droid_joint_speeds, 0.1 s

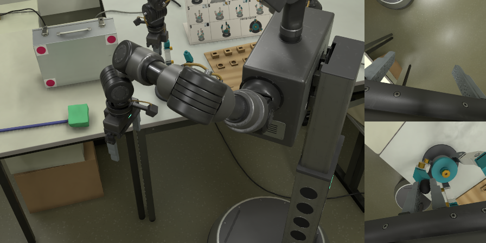R joints 103 17 -118 78 -69 17 -38, 605 -191 241, 1 0 -100, 16 -99 0, 19. L joints -3 135 13 122 -68 41 137, 357 456 484, 0 0 -100, 0 100 0, 110. Torso joints 770. Base. Camera -198 1213 1494, 31 -63 -71, -91 -42 -3

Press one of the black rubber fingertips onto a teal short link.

[0.01, 0.02, 0.01, 0.04, 0.00, -0.01, 0.02, 1.00, 0.02, 0.00, 0.00, 0.02, -0.01, 0.00, 0.01, 0.00, 0.000, 0.000, 0.000, 0.00]
